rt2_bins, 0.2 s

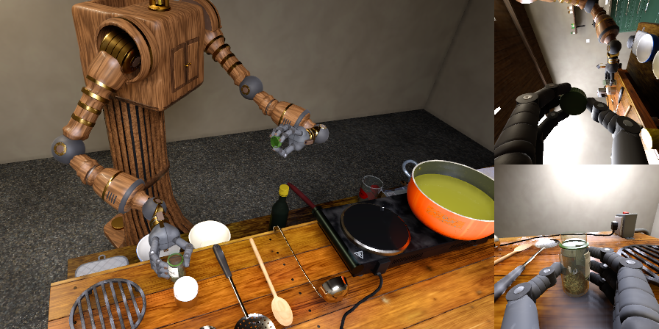R 486 -602 42, 76 -65 -2, -65 -76 0, 38, tips 0 -31 144, 23 25 147, 0 25 147, -23 24 146. L 582 -97 196, -45 -88 16, 6 -22 -97, 34, tips 0 22 144, 23 -17 145, 0 -30 146, -23 -17 146. Camera 857 -1101 844, -29 76 -59, 91 41 8

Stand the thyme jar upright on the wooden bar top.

0 128 128 127 128 128 128 207 128 115 134 128 135 130 128 136 132 128 135 131 128 127 128 128 128 128 215 128 128 128 128 128 128 128 128 128 128 128 128
